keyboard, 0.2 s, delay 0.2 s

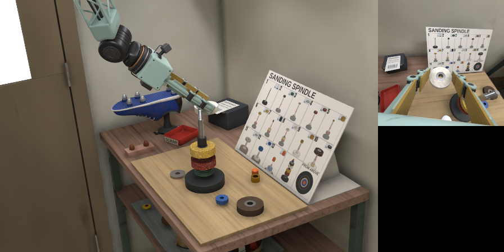R -1 629 1589, 73 67 17, 21 1 -98, 74. Camera 858, -3 41 91, 100 8 0

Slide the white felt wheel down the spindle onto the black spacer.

> a4 r30 s33 e2 x5
